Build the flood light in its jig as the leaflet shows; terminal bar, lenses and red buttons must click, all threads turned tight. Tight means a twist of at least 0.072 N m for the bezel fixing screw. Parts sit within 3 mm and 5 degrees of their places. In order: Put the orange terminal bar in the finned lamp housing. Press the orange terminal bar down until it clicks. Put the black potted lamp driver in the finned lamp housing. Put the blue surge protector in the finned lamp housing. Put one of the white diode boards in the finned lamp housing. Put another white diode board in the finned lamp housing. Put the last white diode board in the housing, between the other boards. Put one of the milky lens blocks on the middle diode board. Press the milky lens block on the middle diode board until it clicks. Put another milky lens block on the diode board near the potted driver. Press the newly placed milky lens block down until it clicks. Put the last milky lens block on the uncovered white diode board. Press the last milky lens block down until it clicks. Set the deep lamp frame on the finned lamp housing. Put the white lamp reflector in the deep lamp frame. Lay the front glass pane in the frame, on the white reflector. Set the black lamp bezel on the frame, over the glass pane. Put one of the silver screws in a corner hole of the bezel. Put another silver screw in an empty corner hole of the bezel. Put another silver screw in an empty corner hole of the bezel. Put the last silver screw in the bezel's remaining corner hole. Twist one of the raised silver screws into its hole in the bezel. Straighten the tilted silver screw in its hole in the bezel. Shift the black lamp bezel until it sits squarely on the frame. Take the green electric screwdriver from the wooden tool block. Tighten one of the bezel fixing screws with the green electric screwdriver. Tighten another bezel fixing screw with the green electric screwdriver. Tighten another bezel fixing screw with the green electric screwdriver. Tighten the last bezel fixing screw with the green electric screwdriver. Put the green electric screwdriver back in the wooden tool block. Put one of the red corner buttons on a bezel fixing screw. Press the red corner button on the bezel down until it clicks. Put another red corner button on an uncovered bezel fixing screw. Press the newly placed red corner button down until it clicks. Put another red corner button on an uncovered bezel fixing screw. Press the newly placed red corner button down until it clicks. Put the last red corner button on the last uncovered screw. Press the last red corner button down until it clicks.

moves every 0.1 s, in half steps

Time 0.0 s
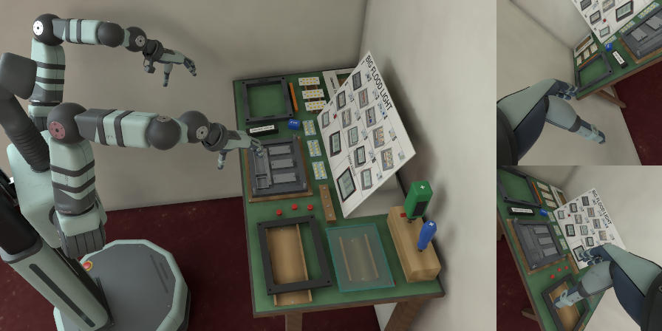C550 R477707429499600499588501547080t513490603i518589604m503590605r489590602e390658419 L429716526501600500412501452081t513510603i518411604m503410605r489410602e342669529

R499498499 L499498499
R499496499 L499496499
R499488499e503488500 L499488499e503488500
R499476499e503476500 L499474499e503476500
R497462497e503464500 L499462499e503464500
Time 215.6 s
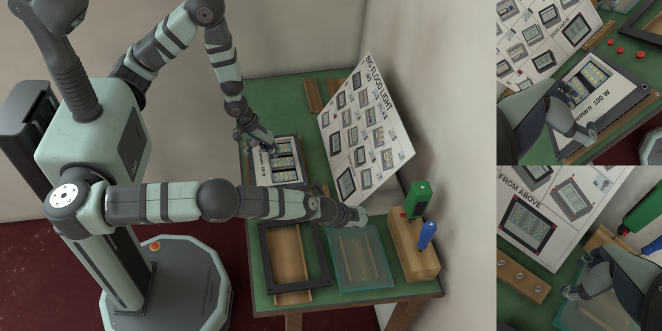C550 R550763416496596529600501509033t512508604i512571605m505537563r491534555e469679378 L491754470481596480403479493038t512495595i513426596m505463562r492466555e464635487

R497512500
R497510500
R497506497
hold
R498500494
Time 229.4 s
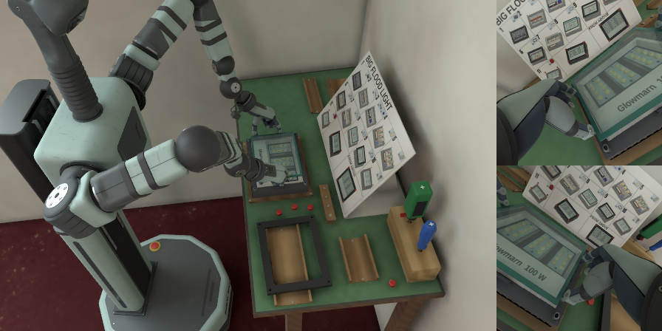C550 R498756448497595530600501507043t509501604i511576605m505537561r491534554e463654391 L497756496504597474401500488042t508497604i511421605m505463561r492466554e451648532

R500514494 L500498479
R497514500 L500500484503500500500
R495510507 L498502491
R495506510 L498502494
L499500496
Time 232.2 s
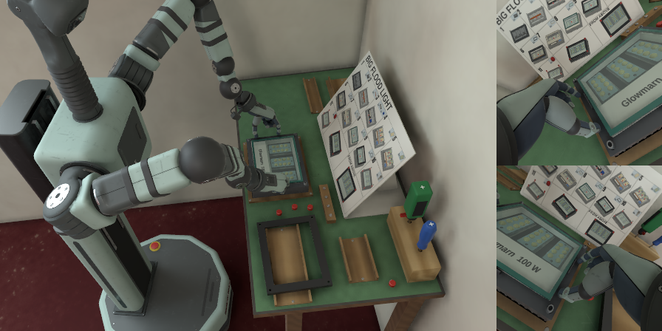C550 R498759444497594533600501508039t513503605i513574606m505537561r491534554e465657386 L497757498504597477401501488041t513497604i513424605m505463562r492466555e452648532

Rt500499500i500501500m500500502r500500501
Rm500500501
R500498497 L499496499
R502494496m500500499r500500499 L499492499
R503486495 L497484500
R502474496 L497472500
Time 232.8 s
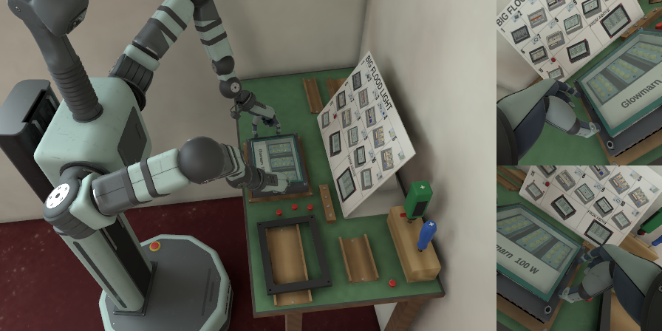C550 R499758444497594533600501507041t512503605i513575606m505537562r491534555e465656385 L497757498504597477401501488041t513497604i513424605m505463562r492466555e451647531

R500472497 L497470500
R497480497 L497480500
L497492500
hold
hold
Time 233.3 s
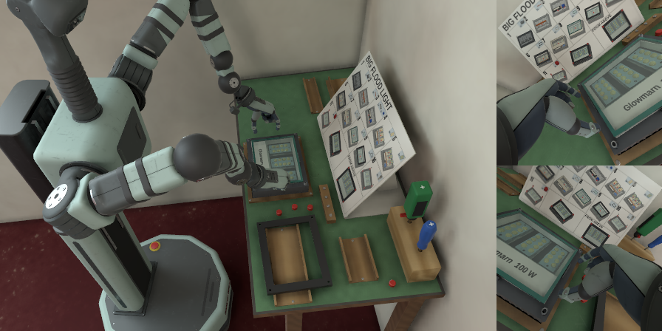C550 R499754443497594533600501507041t513503605i513575606m505537561r491534554e464653385 L496752498504597477401501488041t513497604i513424605m505463562r492466555e449643530

hold
L497498497
R499500496 L498498494
R500500494
hold
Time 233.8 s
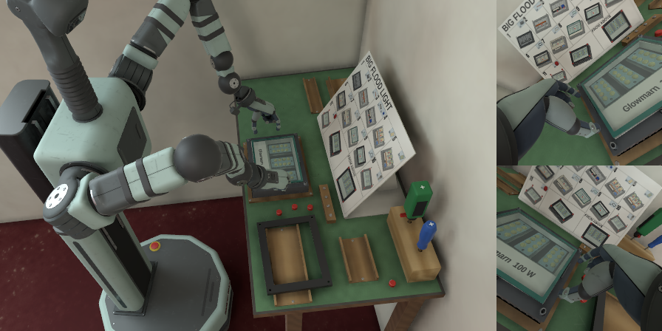C550 R499754443497594533600501507041t512503605i513575606m505537561r491534554e464653384 L497752498504597477401501488041t513497604i513424605m505463562r492466555e449643530

hold
hold
R501498477m500500501r500500502 Lt500497500i500503500
R507496451497500500500t500503500i500497500 L499498493t500494500i500505500
R512498426 L502492472t501475498i502524498m500500498r500500499
R515502412497500500500t500503500 L506486447t500499500i500502500m500500501r500500501
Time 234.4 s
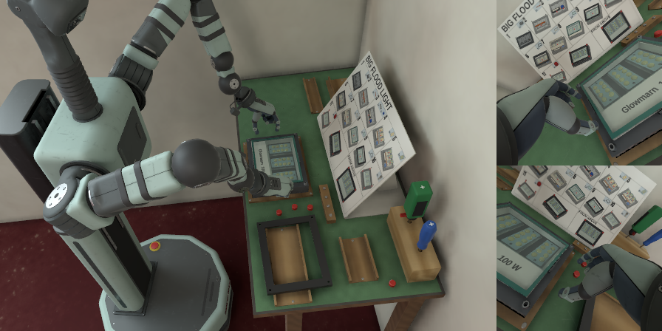C550 R501754437497595532600501507039t513504605i513574606m505536562r491533556e463651378 L497752497504597477401501488035t513493604i513429605m505463562r492466555e451643528

R517504402496500498500t500503500i500497500 L510486421500498500500t500503500m500500501
R517506399494500500500t500503500 L513486403r500500501
R516506400t501517498i501483498m500500499r500500499 L513490395497498500500
R516506400494500500500t500499500i500501500m500500501 L515492393i500499500
R514506402t500504500i500497500m500500501 L516496395497498500500
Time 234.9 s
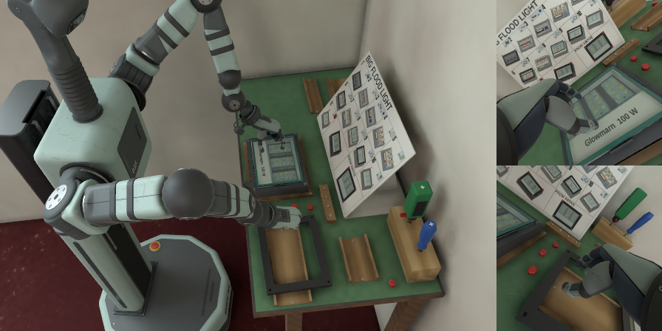C550 R506756409497596528600501507022t513515604i513562605m505537562r491534555e461650361 L501749472504597476401501487033t513492604i513429605m505463563r492466556e462638505

R516506400494500500500t499494500i499508500m500500501 L515500393
R516506400t500497500r500500501 L515506393497496500500
R516506400494500500500e481512442 L515512393
R516506400494500500500t500498500 L516518395
R516506403494500500500 L516522398499498499500
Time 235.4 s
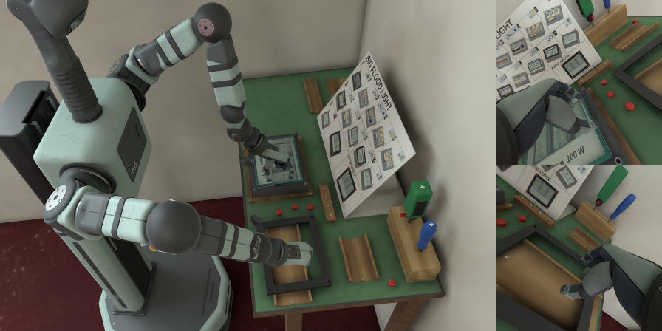C550 R510757386497597525600501507032t513509605i512570605m505536563r491533556e456652346 L505751447505597474401501485034t513492604i513429605m505463563r492466556e468641476

R514506410 L516528403497498500500
R513508419496500498500 L512532414497498500500
R511508437 L509534438
R507508456497500500500 L506532465499498499500
R501510480 L502524487
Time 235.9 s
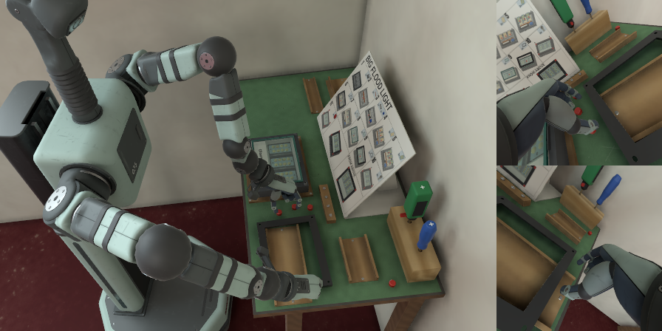C550 R514760364498597522600501507032t512508605i512570605m505536563r491534556e452655338 L509760425505596473401501484034t513492604i513429605m505463563r492466556e470652460

R499510496 L499514499
R498506504 L500506503
hold
L499500501
hold
hold
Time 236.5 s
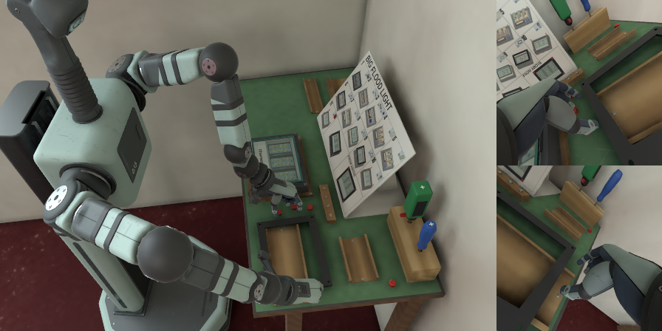C550 R514762364498598522600501507032t512508605i512570605m505536563r491534556e453657338 L509762424506596473401501483034t513492604i513429605m505463563r492466556e470654459

hold
hold
L498498504
R498498504 L498498507
R500498506
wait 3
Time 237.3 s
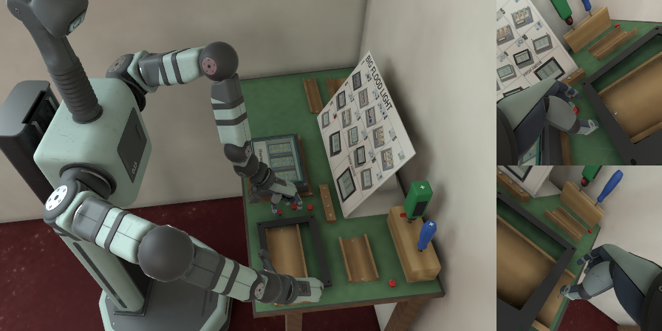C550 R515762364498598522600501507032t512508605i512570605m505536563r491534556e453657338 L509762425506596473401501483034t513492604i513429605m505463563r492466556e470654460

R496502504 L500502503
R495504507499502501500 L498506504499502501500
R495508507 L498510504
R496510504 L498512504
R496514501 L497516503
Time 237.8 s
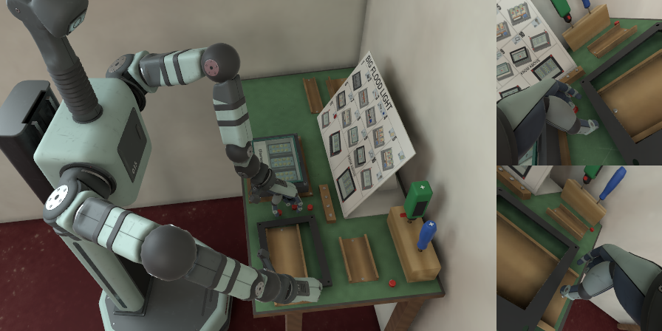C550 R514764365497598521600502507032t512508605i512570605m505536563r491534556e454658339 L509764425505596472401500484034t513492604i513429605m505463563r492466556e471655460

R499514501 L496516501
R499512501 L499514501
R499510501 L499510501
R499506501 L499508501
R499502501 L499504501
